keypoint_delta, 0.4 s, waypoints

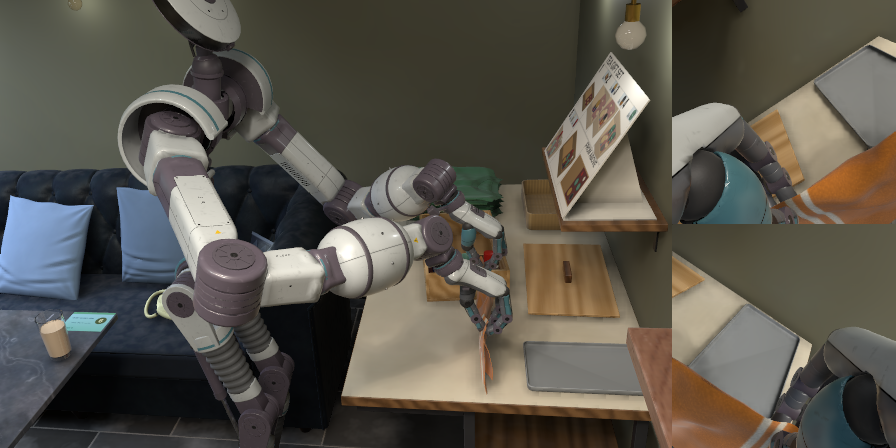R 242 868 1219, 0 100 -1, 98 0 -19, 0, tips 22 52 151, 29 70 154, 5 69 152. L 288 870 1477, -1 100 0, -98 -1 18, 0, tips 22 -52 151, 30 -72 153, 6 -72 153. Base. Camera 1025, -4 44 90, 100 9 0

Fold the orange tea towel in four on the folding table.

R501501499t502512495i500489496m500497499 L500501501501500499501500499t501487495i500511496m500503499 B500500500
